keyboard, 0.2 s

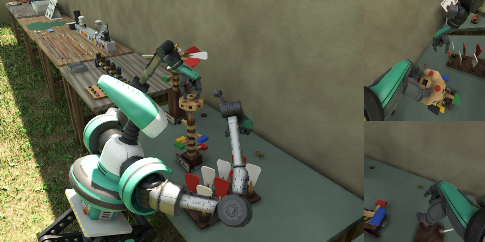R 191 646 1075, -22 91 36, 85 0 53, 32, tips 15 14 124, 14 79 125, 7 43 75, -10 40 66, -21 39 60. L 23 545 1206, -1 99 -16, -100 0 7, 19, tips 14 -24 124, 15 -71 125, 7 -45 63, -11 -43 56, -22 -42 51. Base. Camera 1629, -1 48 88, 100 3 0

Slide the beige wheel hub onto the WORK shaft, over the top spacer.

R> x1 L> f14 s3 x15
